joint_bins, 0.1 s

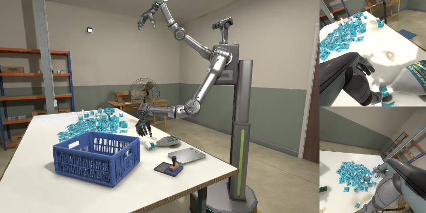R joints 122 8 34 14 -115 26, 710 31 1734, 0 0 -100, 100 0 0, 114, tips 18 -13 147, 25 124 148, 5 125 149, -15 125 145, -33 123 122. L joints 21 27 71 59 -80 -41, 600 356 869, -27 -15 -95, -73 67 11, 62, tips 18 -15 148, 25 -96 149, 5 -96 149, -15 -97 145, -33 -99 130. Torso joints 926. Camera 176 1616 1310, 25 -95 -17, -97 -25 0

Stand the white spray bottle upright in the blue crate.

128 128 128 128 128 128 255 128 128 128 128 128 128 128 128 128 128 128 128 128 128 128 128 127 124 131 128 124 138 128 128 128 128 128 128 128 128 128 128 128 128 128 128 128 128
